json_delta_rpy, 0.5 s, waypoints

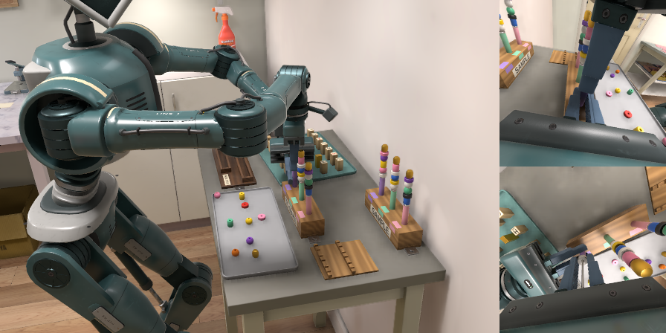R 459 33 908, 0 0 -100, -5 -100 0, 18. L 458 34 866, 4 -94 -34, -100 -4 0, 11. Base. Camera 423 -1051 1478, -6 88 -47, 100 4 -6

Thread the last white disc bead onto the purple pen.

{"right": {"position": {"x": -0.1, "y": 0.0, "z": -0.7}, "grip": 0.30}, "left": {"position": {"x": -0.3, "y": -0.1, "z": 0.0}, "rotation": {"roll": 0.0, "pitch": 0.1, "yaw": 0.0}, "grip": 0.00}, "base": {"forward": -0.1, "left": -0.1, "turn_left": 0.0}}
